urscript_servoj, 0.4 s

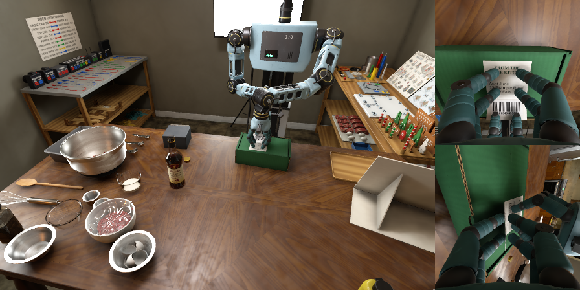R joints -7 3 -44 112 139 64 -133, 456 -20 993, 82 1 -57, 57 1 82, 2, tips 18 -10 131, 19 8 131, -19 8 130, -19 -10 131. L joints 60 -2 -66 55 51 -90 142, 524 -21 984, 1 0 -100, 3 -100 0, 24, tips 19 20 131, 19 -20 131, -19 -20 131, -19 20 131. Torso joints 858. Base. Camera 1423 58 1581, -79 -24 -56, -29 96 -1
servoj([-0.1203, 0.0557, -0.7689, 1.9492, 2.4301, 1.1138, -2.3255]) # right
rq_move(250) # right
set_thumb([0.018, -0.010, 0.131]) # right
set_index([0.019, 0.008, 0.131]) # right
set_middle([-0.019, 0.008, 0.130]) # right
set_ring([-0.019, -0.010, 0.131]) # right
servoj([1.0455, -0.0436, -1.1553, 0.9525, 0.8933, -1.5794, 2.4771]) # left
rq_move(200) # left
set_thumb([0.019, 0.020, 0.131]) # left
set_index([0.019, -0.020, 0.131]) # left
set_middle([-0.019, -0.020, 0.131]) # left
set_ring([-0.019, 0.020, 0.131]) # left
set_torso([0.858])
set_base([0.000, 0.000, 0.0000])

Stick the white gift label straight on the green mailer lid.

servoj([-0.1631, 0.0717, -0.7940, 2.0108, 2.4021, 1.1390, -2.3247]) # right
rq_move(216) # right
set_thumb([0.018, -0.018, 0.131]) # right
set_index([0.019, 0.016, 0.131]) # right
set_middle([-0.019, 0.016, 0.131]) # right
set_ring([-0.019, -0.019, 0.130]) # right
servoj([1.0344, -0.0458, -1.1605, 0.9386, 0.8908, -1.5620, 2.4728]) # left
rq_move(202) # left
set_thumb([0.018, 0.021, 0.131]) # left
set_index([0.019, -0.019, 0.132]) # left
set_middle([-0.019, -0.019, 0.132]) # left
set_ring([-0.019, 0.022, 0.132]) # left
set_base([0.000, 0.000, -0.0003])
